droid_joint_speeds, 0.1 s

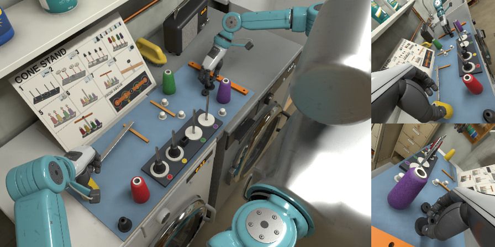R joints 79 56 -86 82 116 -59 -67, 508 -272 45, 0 0 -100, 17 99 0, 17, tips 15 31 125, 21 63 126, 4 63 126. L joints 89 78 -72 111 107 -67 -24, 444 312 213, 0 0 -100, -57 82 0, 35, tips 15 -22 124, 21 -72 125, 4 -72 125. Torso joints 310. Base. Camera 64 435 859, 38 -47 -79, -78 -62 0

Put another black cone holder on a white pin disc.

[0.00, 0.00, 0.00, 0.00, 0.00, 0.00, 0.00, 0.98, 0.000, 0.047, -0.007, -0.009, -0.018, -0.006, 0.000, 0.000, 0.000, 0.00, 0.00, 0.00, 0.00, 0.00, 0.00, 0.00, 0.64, 0.000, 0.000, 0.000, 0.000, 0.000, 0.000, 0.000, 0.000, 0.000, 0.000, 0.000, 0.000, 0.00]
